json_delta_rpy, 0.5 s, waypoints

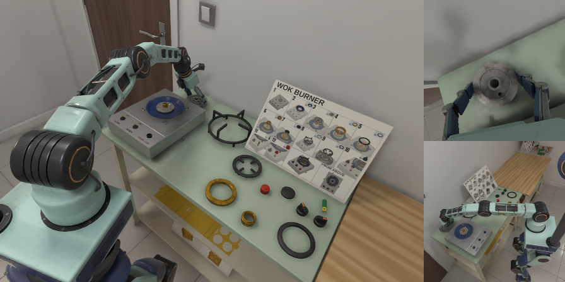R 818 -6 16, 35 -20 -92, -49 -87 0, 109. Base. Camera -206 -373 739, 71 18 -68, 32 -95 7

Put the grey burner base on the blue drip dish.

{"arm": {"position": {"x": -18.3, "y": 6.2, "z": 80.9}, "rotation": {"roll": 0.0, "pitch": -0.1, "yaw": 22.3}, "grip": 0.72}, "base": {"forward": -0.1, "left": -0.1, "turn_left": 0.0}}
